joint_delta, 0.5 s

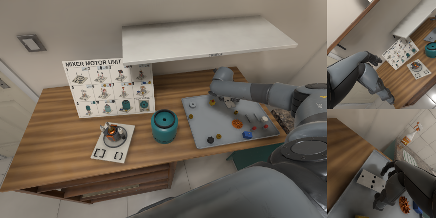R joints 35 68 -65 78 49 -81 134, 507 -562 941, -1 0 -100, -26 -96 0, 36, tips 17 10 113, 27 82 114, 6 44 75, -13 40 67. L joints 15 89 44 124 110 -103 25, 390 328 1487, 0 1 -100, -94 34 0, 96, tips 17 13 122, 29 -106 123, 6 -107 125, -18 -107 121. Torso joints 844. Base. Head -20 54. Camera 120 -25 1590, 56 -20 -80, -34 -94 0

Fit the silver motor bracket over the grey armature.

R508450488406488542473501t500500500i500500500m500500500r500500500 L500498502501500498500500 B500500500
